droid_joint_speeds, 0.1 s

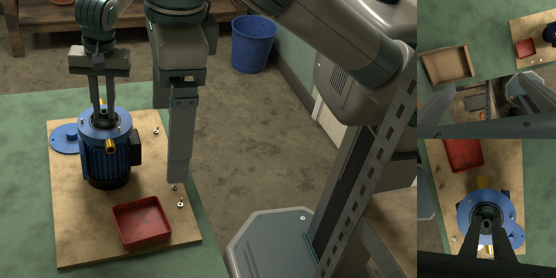R joints 104 8 -105 68 -72 84 -22, 701 -1 1052, 0 0 -100, 98 -18 0, 21. L joints 123 -8 83 58 -114 -115 -58, 621 453 1373, 0 0 -100, 0 -100 0, 128. Torso joints 730. Camera 698 886 1761, -21 -72 -66, -97 20 9

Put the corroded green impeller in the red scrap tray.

[0.09, -0.20, 0.08, -0.10, 0.08, 0.10, 0.11, 1.00, 0.00, 0.01, 0.00, -0.01, 0.00, 0.00, 0.01, 0.00, 0.000]
